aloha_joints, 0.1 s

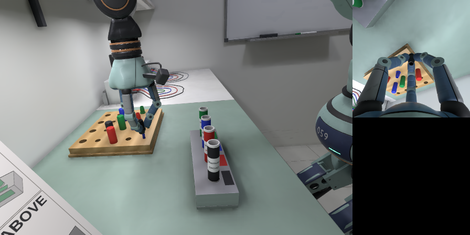R joints -12 39 66 -2 64 -10, 587 127 94, 0 0 -100, 92 39 0, 11, tips 0 -13 147, 12 7 146, -11 7 147. Torso joints 202. Base. Camera 475 514 277, 6 -91 -41, -100 -3 -9
[-0.209, 0.687, 1.155, -0.039, 1.125, -0.181, 0.08, 0.000, -0.013, 0.147, 0.012, 0.007, 0.146, -0.011, 0.007, 0.147, 0.202, 0.000, 0.000, 0.000]

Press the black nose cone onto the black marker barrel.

[-0.263, 0.611, 1.259, -0.050, 1.109, -0.279, 0.00, 0.000, -0.004, 0.142, 0.002, 0.001, 0.141, 0.000, -0.001, 0.140, 0.202, 0.000, 0.000, 0.000]
